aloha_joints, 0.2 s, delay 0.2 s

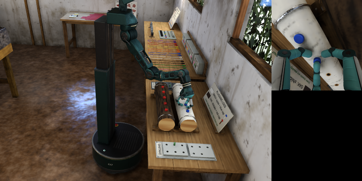R joints 25 38 77 -16 -78 -156, 572 -254 132, 2 1 -100, -64 77 -1, 26, tips 0 -23 137, 19 11 137, -16 9 129. Torso joints 692. Base. Camera 474 -1667 1063, -16 84 -51, 98 22 5
[0.430, 0.665, 1.345, -0.274, -1.361, -2.718, 0.17, 0.000, -0.023, 0.137, 0.019, 0.011, 0.137, -0.016, 0.009, 0.129, 0.692, 0.000, 0.000, 0.000]

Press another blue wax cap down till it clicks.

[0.421, 0.672, 1.383, -0.296, -1.420, -2.726, 0.25, 0.000, -0.024, 0.137, 0.020, 0.012, 0.137, -0.029, 0.017, 0.145, 0.691, 0.000, 0.000, -0.001]
